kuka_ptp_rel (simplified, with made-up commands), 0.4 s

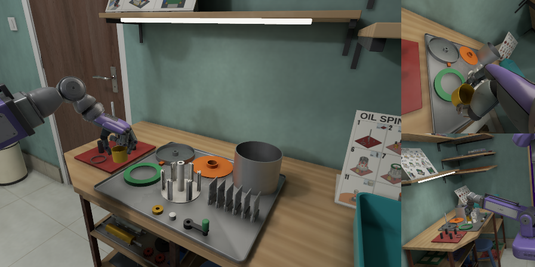R joints 8 107 11 -21 -76 32, 607 -130 124, -2 -2 -100, 76 -65 0, 41, tips 15 15 122, 24 71 123, 7 72 122, -8 28 65, -17 31 56. Torso joints 483. Base. Camera 193 -738 484, 75 53 -39, 59 -81 3

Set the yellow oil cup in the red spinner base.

PTP_REL {A1 -11.48, A2 -1.89, A3 5.5, A4 -5.49, A5 -2.90, A6 10.60}
GRIP(26.8)
